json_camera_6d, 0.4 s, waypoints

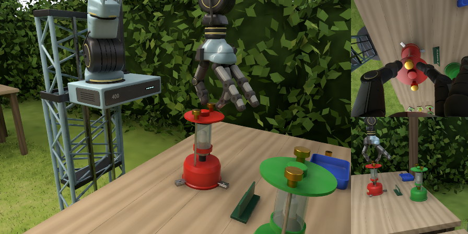R 110 -51 737, 0 95 31, 64 24 -73, 35, tips 0 -30 175, 30 125 157, 0 28 178, -30 124 157. Camera 426, 0 -95 -31
{"arm": {"position": [0.110, -0.051, 0.737], "rotation": [0.768, -0.199, 0.609, 0.640, 0.242, -0.729], "gripper": 0.035, "thumb": [0.000, -0.030, 0.175], "index": [0.030, 0.125, 0.157], "middle": [0.000, 0.028, 0.178], "ring": [-0.030, 0.124, 0.157]}}

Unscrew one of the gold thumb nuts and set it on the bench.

{"arm": {"position": [0.110, -0.047, 0.738], "rotation": [0.989, -0.041, 0.145, 0.150, 0.311, -0.938], "gripper": 0.022, "thumb": [0.000, -0.024, 0.176], "index": [0.030, 0.125, 0.157], "middle": [0.000, 0.020, 0.178], "ring": [-0.030, 0.124, 0.157]}}
